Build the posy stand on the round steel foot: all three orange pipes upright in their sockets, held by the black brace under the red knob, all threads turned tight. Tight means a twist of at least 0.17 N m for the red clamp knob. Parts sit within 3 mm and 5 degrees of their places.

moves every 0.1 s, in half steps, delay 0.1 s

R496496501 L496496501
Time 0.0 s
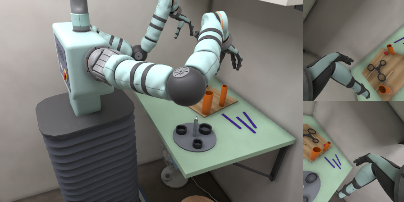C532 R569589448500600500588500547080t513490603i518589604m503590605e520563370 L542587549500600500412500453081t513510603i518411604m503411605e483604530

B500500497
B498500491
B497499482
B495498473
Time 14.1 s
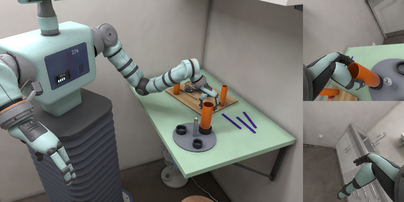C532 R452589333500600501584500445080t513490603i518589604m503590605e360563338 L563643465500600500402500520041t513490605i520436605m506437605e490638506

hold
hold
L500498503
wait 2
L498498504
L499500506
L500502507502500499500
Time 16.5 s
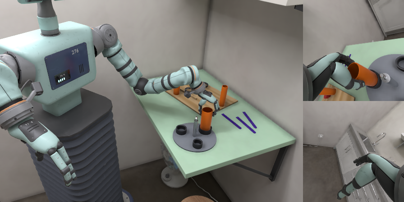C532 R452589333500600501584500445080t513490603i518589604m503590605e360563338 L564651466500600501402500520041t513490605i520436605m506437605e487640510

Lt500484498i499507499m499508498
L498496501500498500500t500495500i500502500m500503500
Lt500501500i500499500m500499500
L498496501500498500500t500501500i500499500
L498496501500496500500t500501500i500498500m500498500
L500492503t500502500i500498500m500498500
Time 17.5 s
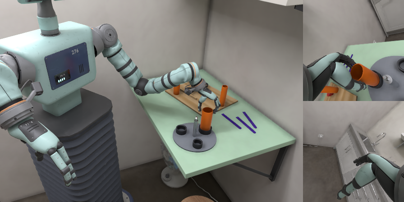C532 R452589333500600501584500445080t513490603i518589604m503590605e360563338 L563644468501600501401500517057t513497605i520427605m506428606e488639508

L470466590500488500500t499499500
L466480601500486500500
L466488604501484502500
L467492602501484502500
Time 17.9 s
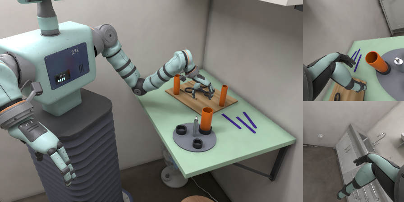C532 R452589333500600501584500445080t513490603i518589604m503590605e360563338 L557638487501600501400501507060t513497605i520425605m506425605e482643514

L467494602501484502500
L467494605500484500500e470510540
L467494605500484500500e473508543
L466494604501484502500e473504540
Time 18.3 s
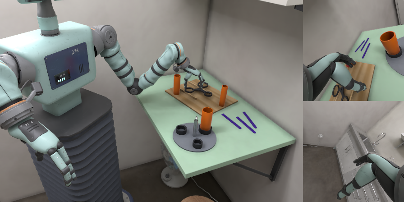C532 R452589333500600501584500445080t513490603i518589604m503590605e360563338 L550637510501600500400501495059t513497605i520425605m506425605e476645523

L466494604501484502500
L467494602500484500500
L467498602500484500500
L467500600501484502500
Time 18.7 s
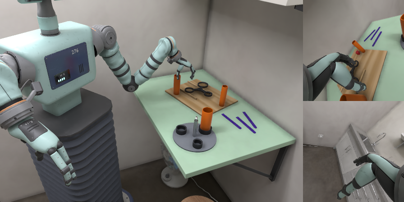C532 R452589333500600501584500445080t513490603i518589604m503590605e360563338 L542636532500600499401500484059t513497605i520425605m506425605e469646532

L471504587501488502500
L476508571500492500500
L483510548502494499500
L490510527
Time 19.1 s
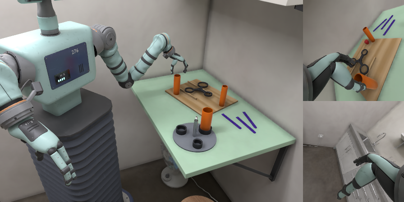C532 R452589333500600501584500445080t513490603i518589604m503590605e360564338 L537638550500600499403500476059t512497605i520425605m506425605e462645539

L494506512
L498502504
L500500500
hold
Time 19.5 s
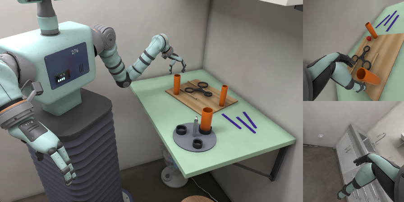C532 R452589333500600501584500445080t513490603i518589604m503590605e360564338 L536640552500600500403500475059t512497605i520425605m506425605e461645539

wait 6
L497498500
hold
hold
hold
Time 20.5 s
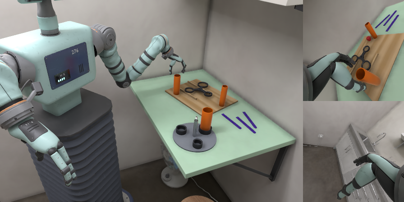C532 R452589333500600501584500445080t513490603i518589604m503590605e360564338 L536640552500600500403500475059t512497605i520425605m506425605e461645539

L500512503t500496500i500505500m500505500
L501528502498500501500
L501534502t500496500i500505500m500505500
L498534501t500496500i500505500m500505500
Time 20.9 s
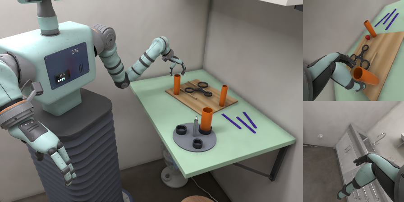C532 R452589333500600501584500445080t513490603i518589604m503590605e360564338 L537645552499600500403499475052t513493605i520429605m506429606e458646538

L498526501t500496500i500505500m500505500
L498516501t500496500i500505500m500505500
L498508501t500496500i500505500m500506500
Lt500496500i500505500m500506500
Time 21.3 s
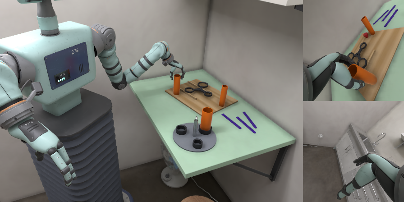C532 R452589333500600501584500445080t513490603i518589604m503590605e360564338 L536650552500600500403499475041t513489605i520435605m506435606e455647538

Lt500496500i500505500m500506500
Lt500496500i500505500m500506500
Lt500499500i500505500m500506500
Li500501500m500501500
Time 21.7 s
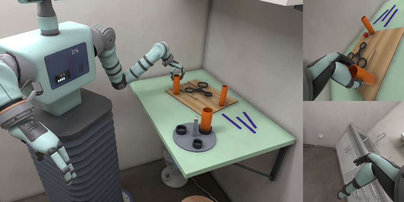C532 R452589333500600501584500445080t513490603i518589604m503590605e360564338 L536650552500600500403500475034t513487605i520440606m506441606e455647538

Lt500491498i499503499m500503498
Lt501482497i499505499m499506497
L498494501t502478495i499508498m499509496
L498478497t502480496i499509498
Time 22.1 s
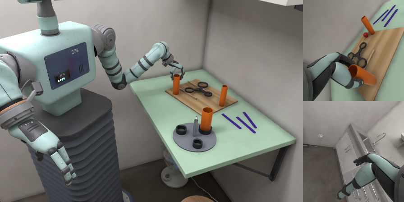C532 R452589333500600501584500445080t513490603i518589604m503590605e360564338 L536650552500600500403500475032t513485604i520440605m505441605e455647538

L499460486500502500500i499511498m500511497
L498460454500506500500t501481496
L497466422500510500500e528508461
L497476407500514500500
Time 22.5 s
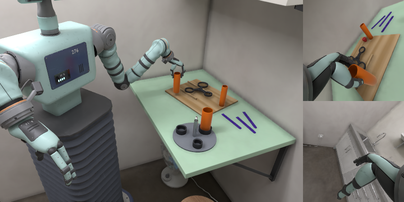C532 R452589333500600500584500445080t513490603i518589604m503590605e360564338 L536642542500600500402500479031t513485604i520441606m505442606e460648533

L498482401500516500500
L497488400498518501500
L497490400498518501500e513502468
L497492402498518501500e512500483
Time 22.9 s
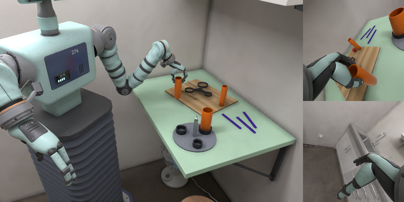C532 R452589333500600501584500445080t513490603i518589604m503590605e360563338 L536640519500600501400500492031t513485604i520441606m505442606e464649524

L497494402497518500500e513500478
L498494401497518500500e519498486
L498494401498518501500e523496480
L497494402498518501500e522498463
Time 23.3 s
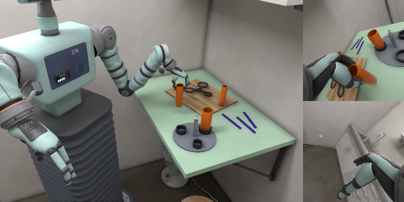C532 R452589333500600501584500445080t513490603i518589604m503590605e360563338 L535639497499600500400499505031t513485604i520441606m505442606e468648520

L498494401497518500500e526494471
L497498402500518500500e530490483
L496500405500516500500e527490480
L497506420497512500500e519494476
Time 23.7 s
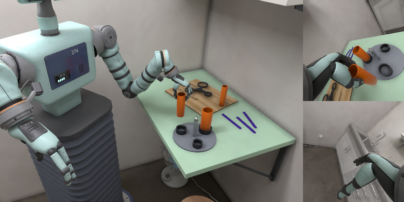C532 R452589333500600501584500445080t513490603i518589604m503590605e360563338 L535639475500600501402500518031t513485604i520441606m505442606e474647513

L497510437497508500500e512496479
L498514461e502500489
L498516484e494502499
L499510498e494502502
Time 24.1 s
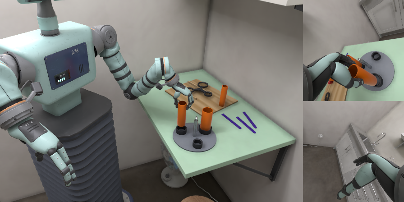C532 R452589333500600501584500445080t513490603i518589604m503590605e360563338 L535642465500600501402500521031t513485604i520441606m505442606e474647510

L500502503
hold
hold
hold
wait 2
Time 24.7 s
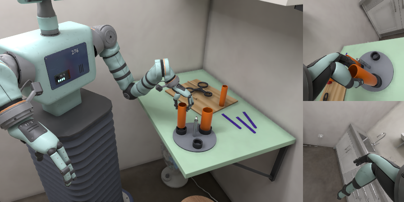C532 R452589333500600501584500445080t513490603i518589604m503590605e360563338 L535643465500600500402500521031t513485604i520441606m505442606e474647511

L500498503
hold
L500502503498500501500
L502506503497500502500
L502506503496500501500
L500506503496500501500
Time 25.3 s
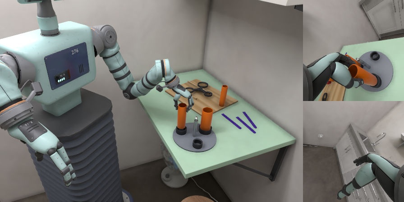C532 R452589333500600501584500445080t513490603i518589604m503590605e360563338 L535644465499600499402499521031t513485604i520441606m505442606e474647512

L500506503497500502500
L500506503
L500508503
L500508503
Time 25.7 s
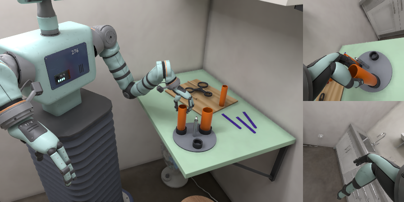C532 R452589333500600501584500445080t513490603i518589604m503590605e360563338 L535646465498600497402499521031t513485604i520441606m505442606e473647514

L500506503
L500506503
L498508501
L497508502
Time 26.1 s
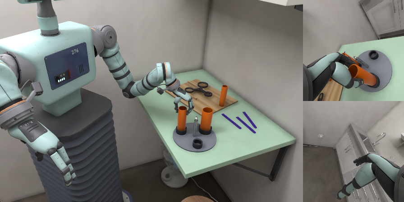C532 R452589333500600501584500445080t513490603i518589604m503590605e360563338 L535648465498600497402499521031t513485604i520441606m505442606e472647515

L498506501
L500506503
L500508503
L498506501
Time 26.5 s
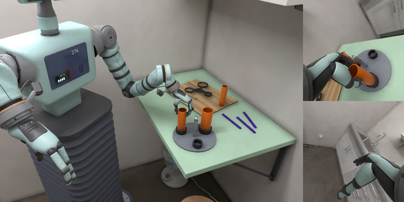C532 R452589333500600501584500445080t513490603i518589604m503590605e360563338 L535650465498600497402499521031t513485604i520441606m505442606e472647517

L497502502
hold
L500498503
hold
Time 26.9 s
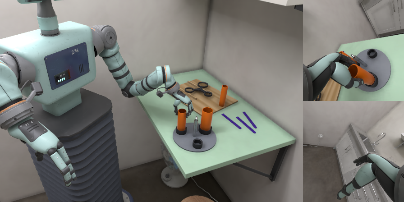C532 R452589333500600501584500445080t513490603i518589604m503590605e360563338 L535651465498600497402499521031t513485604i520441606m505442606e471648517

Lt500485497i498508498m500508497
Lt500495499i499503499m500503499
L498496501500498500500t500501500i500499500m500499500
L498496501500496500500t500501500
Lt500501500i500498500m500498500
L500498503500498500500t500502500i500497500m500498500
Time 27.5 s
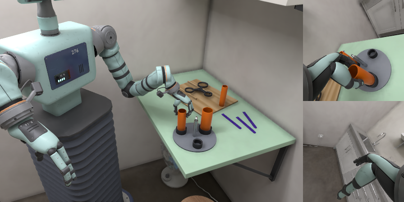C532 R452589333500600501584500445080t513490603i518589604m503590605e360563338 L535651465498600497402499520035t513488605i520440606m505440606e471648516

L500492503t500505500i500492500m500493500
L500472503500498500500t500507500i500490500m500490500
L504452509t500504500i500493500
L530448530500498500500t500501500e532488483
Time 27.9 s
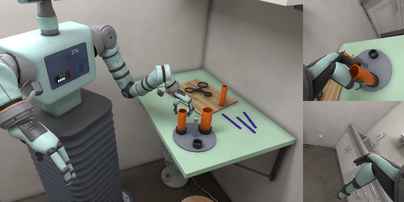C532 R452589333500600501584500445080t513490603i518589604m503590605e360563338 L535647465498600497402499518048t512493605i520431606m505432606e473647512

L554454552500496500500t500499500e548480504
L571466567502496499500
L578480574502494499500
L581488577502494499500
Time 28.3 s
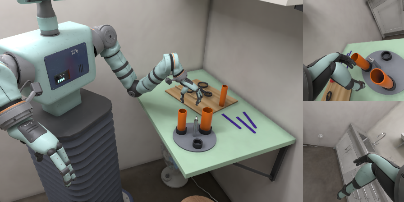C532 R452589333500600501584500445080t513490603i518589604m503590605e360563338 L548639476498600497401499516050t512492605i520430606m505429606e483642516

L579490575502494499500
L579492575502492499500
L581494574500492497500
L580494573502494496500
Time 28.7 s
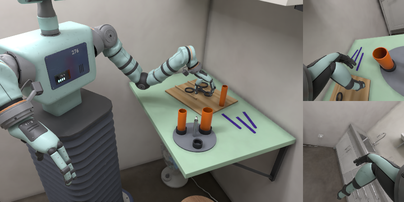C532 R452589333500600501584500445080t513490603i518589604m503590605e360563338 L566637493498600498401498511050t512492605i520430606m505429606e492635524

L580494573503494498500
L579498575503494498500
L578500574502494496500
L569504565500494497500
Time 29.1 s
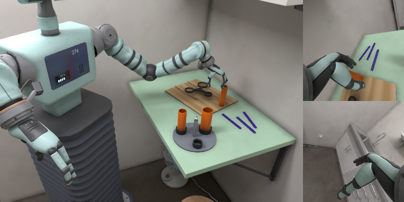C532 R452589333500600501584500445080t513490603i518589604m503590605e360563338 L584637509498600499400498507050t512492605i520430606m505429606e500625530

L557508555502496499500
L538510537
L520512520
L507508510
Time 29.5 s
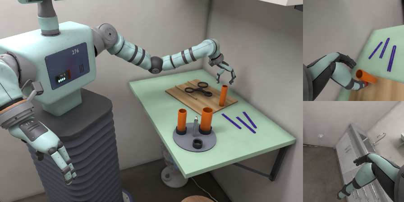C532 R452589333500600501584500445080t513490603i518589604m503590605e360563338 L596639519498600499400498504050t512492605i520430606m505429606e505619532

hold
hold
hold
L498498501
